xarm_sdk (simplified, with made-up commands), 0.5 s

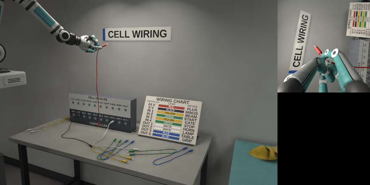R 575 -327 627, 84 -48 -26, 11 61 -78, 16, tips 0 28 99, 5 -4 141, -7 -11 122, -6 3 141, -26 -8 109. Base. Camera -720 -1227 643, 89 42 -20, 43 -90 1
arm.set_servo_cartesian([575.2, -327.1, 626.7, -108.2, 34.5, -130.5])
arm.set_gripper_position(86)
arm.move_thumb(0.0, 28.3, 98.6)
arm.move_index(5.4, -4.2, 141.0)
arm.move_middle(-7.2, -11.1, 121.6)
arm.move_ring(-5.7, 2.8, 141.2)
arm.move_little(-25.6, -8.3, 108.5)
base.move(0.0, 0.0, 0.0)

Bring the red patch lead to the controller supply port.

arm.set_servo_cartesian([554.5, -315.7, 624.8, -114.3, 33.7, -127.2])
arm.set_gripper_position(95)
arm.move_thumb(0.0, 27.6, 99.9)
arm.move_index(-4.4, 1.2, 133.2)
arm.move_middle(-9.3, -13.1, 118.3)
arm.move_ring(4.3, -5.1, 132.5)
arm.move_little(-25.7, -8.3, 108.5)
